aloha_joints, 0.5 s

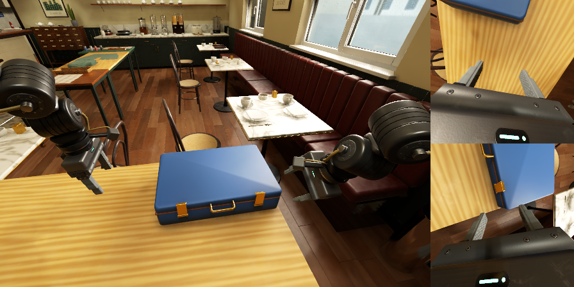R joints 110 45 -105 128 -60 -10 -114, 516 -196 225, 40 30 -86, 86 20 47, 70. L joints 129 51 -125 115 -70 16 -106, 490 360 243, 11 -6 -99, -97 -23 -9, 80. Torso joints 706. Base. Head 4 36. Camera 138 6 638, 81 6 -59, 7 -100 0
[2.248, 0.881, -2.181, 1.999, -1.230, 0.288, -1.850, 0.72, 1.925, 0.787, -1.825, 2.228, -1.046, -0.181, -1.994, 0.64, 0.706, 0.000, 0.000, 0.000, 0.069, 0.627]

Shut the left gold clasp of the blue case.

done
